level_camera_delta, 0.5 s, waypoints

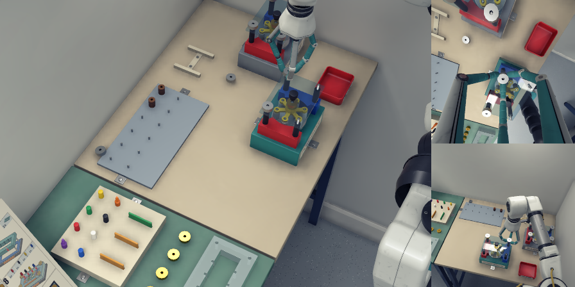R 228 1292 1211, 0 100 0, 83 0 -56, 20, tips 0 -16 198, 14 9 198, -14 8 198. Base. Camera 1439, 3 80 60, 100 -4 0

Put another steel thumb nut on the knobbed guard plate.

R500500500500650500485t499515496i478490492m522487491 B500500500
